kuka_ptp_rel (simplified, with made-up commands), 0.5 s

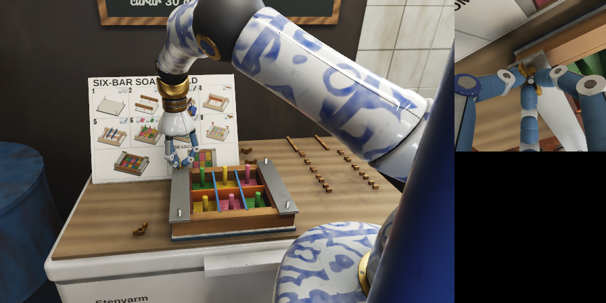R joints -60 57 -44 73 40 65 161, 521 340 942, 0 0 -100, -84 -54 0, 9, tips 0 -14 144, 11 7 144, -10 4 143. Torso joints 585. Base. Camera -184 301 1336, 88 -11 -46, -12 -99 1

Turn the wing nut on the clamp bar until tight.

PTP_REL {A1 -0.09, A2 -0.24, A3 -0.17, A4 -0.07, A5 -0.06, A6 0.19, A7 1.07}
GRIP(28.7)
SET_thumb({thumb_x 0.0, thumb_y -4.9, thumb_z 1.2})
SET_index({index_x 3.9, index_y 2.2, index_z 1.6})
SET_middle({middle_x -4.7, middle_y 1.9, middle_z 1.4})
